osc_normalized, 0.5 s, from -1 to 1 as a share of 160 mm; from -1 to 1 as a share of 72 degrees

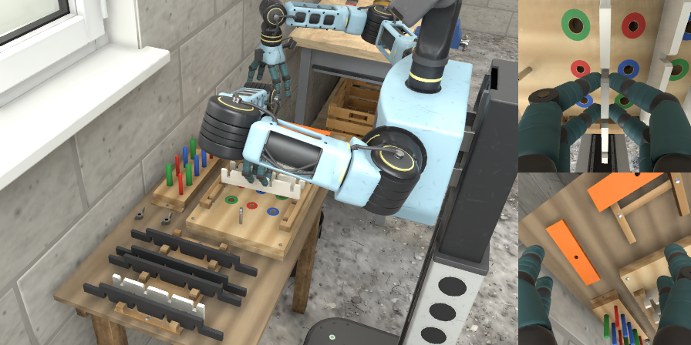R 484 -341 140, 0 0 -100, -87 50 0, 112, tips 19 -66 131, 19 66 131, -19 66 131, -19 -66 131. L 379 -7 64, -6 1 -100, 0 -100 -1, 2, tips 19 9 130, 19 -9 130, -19 -9 131, -19 10 131. Base. Camera 38 969 836, 27 -76 -59, -93 -36 4

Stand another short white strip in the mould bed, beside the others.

[0.000, 0.000, 0.000, 0.000, 0.000, 0.000, -1.00, 0.000, 0.000, 0.000, 0.000, 0.000, 0.000, 0.000, 0.000, 0.000, 0.000, 0.000, 0.000, 0.001, 0.005, -0.016, -0.001, 0.003, 0.000, 1.00, 0.000, 0.000, 0.000, 0.000, 0.000, 0.000, 0.000, 0.000, 0.000, 0.000, 0.000, 0.000, 0.000, 0.000, 0.000]
